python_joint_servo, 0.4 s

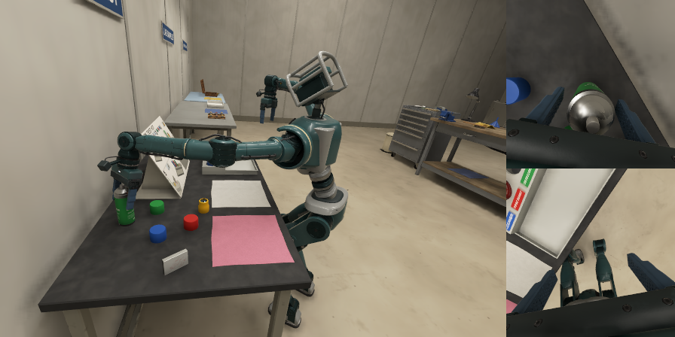R joints 133 36 -95 110 -50 97 -105, 334 -112 278, 0 0 -100, 0 -100 0, 110. L joints 112 73 -117 53 -96 83 -115, 427 705 90, 1 26 -96, 100 -7 0, 80. Torso joints 284. Base. Camera -279 1066 541, 46 -80 -40, -85 -53 8
right.servo_j([2.317, 0.628, -1.656, 1.924, -0.881, 1.693, -1.827])
right.gripper.move(0.110)
left.servo_j([1.957, 1.276, -2.036, 0.924, -1.670, 1.452, -2.001])
left.gripper.move(0.080)
torso.move(0.284)
base.move(0.000, 0.000, 0.000)

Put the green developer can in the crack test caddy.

left.servo_j([1.958, 1.278, -2.035, 0.926, -1.672, 1.454, -2.001])
left.gripper.move(0.039)
